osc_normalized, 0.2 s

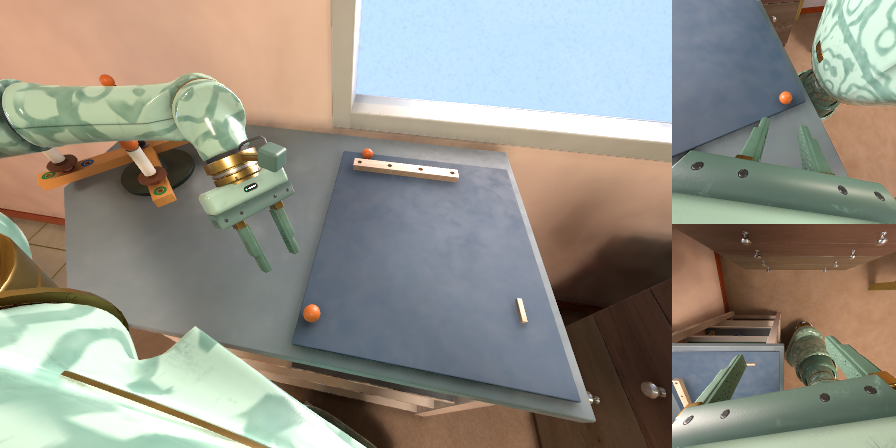R 390 -362 258, 0 0 -100, -84 -54 0, 110. L 308 217 94, -25 -55 -80, -95 29 10, 40. Base. Head 30 52. Camera 171 38 433, 53 31 -79, 50 -87 0

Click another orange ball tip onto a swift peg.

[0.000, 0.000, 0.000, 0.000, 0.000, 0.000, -1.00, -0.049, -0.154, -0.059, -0.049, -0.028, -0.211, 0.28, 0.000, 0.000, 0.000, 0.000, 0.000]
